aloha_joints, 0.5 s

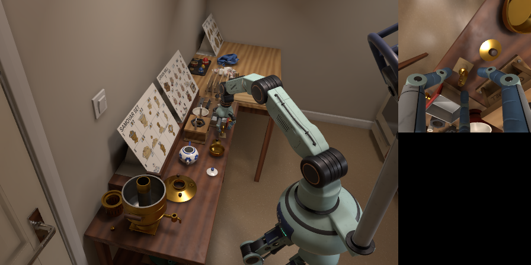R joints 73 59 62 11 57 -66, 157 -631 65, 0 -1 -100, 98 -22 0, 55, tips 0 -36 146, 31 18 146, -31 18 146. Torso joints 241. Base. Camera 580 656 1039, -17 -78 -61, -98 17 6
[1.277, 1.035, 1.075, 0.187, 0.986, -1.159, 0.39, 0.000, -0.036, 0.146, 0.031, 0.018, 0.146, -0.031, 0.018, 0.146, 0.241, 0.000, 0.000, 0.000]

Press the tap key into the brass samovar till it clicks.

[1.276, 1.040, 1.076, 0.188, 0.978, -1.159, 0.35, 0.000, -0.033, 0.147, 0.028, 0.016, 0.147, -0.028, 0.016, 0.147, 0.241, 0.000, 0.000, 0.000]
